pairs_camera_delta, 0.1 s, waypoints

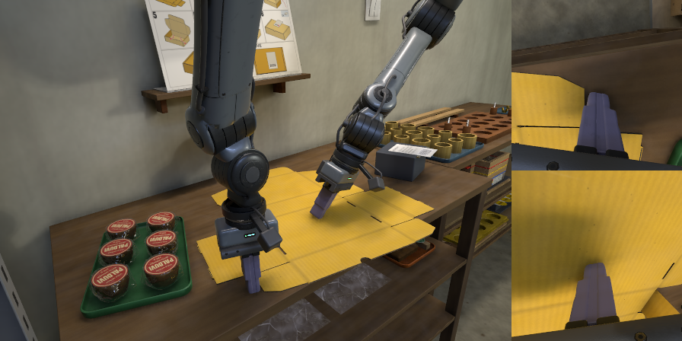R 146 96 749, -40 85 33, -62 1 -78, 0. L -6 192 548, 9 94 34, -97 16 -20, 0. Base. Camera 390, -7 -93 -36

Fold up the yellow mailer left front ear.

R: position x=+0 y=+8 z=+2 rotation rx=-0.4 ry=+0.6 rz=-0.5 | L: position x=+11 y=-3 z=+2 rotation rx=+2.0 ry=-0.8 rz=+1.1 | base forward=+0 left=+0 turn_left=+0.0
